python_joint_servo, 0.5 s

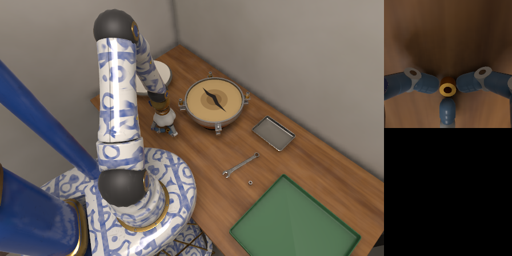R joints -70 47 -5 121 20 13 57, 213 337 769, -1 0 -100, 98 -18 -1, 22, tips 0 -19 132, 17 9 132, -17 9 132. Torso joints 567. Base. Camera 172 -254 1642, 14 54 -83, 93 -35 -7
arm.servo_j([-1.216, 0.825, -0.090, 2.115, 0.355, 0.226, 0.987])
arm.gripper.move(0.022)
arm.move_thumb(0.000, -0.019, 0.132)
arm.move_index(0.017, 0.009, 0.132)
arm.move_middle(-0.017, 0.009, 0.132)
torso.move(0.567)
base.move(0.000, 0.000, 0.000)

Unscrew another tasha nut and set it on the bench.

arm.servo_j([-1.258, 0.708, -0.142, 2.145, 0.337, 0.320, 1.007])
arm.gripper.move(0.025)
arm.move_thumb(0.000, -0.020, 0.133)
arm.move_index(0.018, 0.009, 0.132)
arm.move_middle(-0.018, 0.010, 0.133)
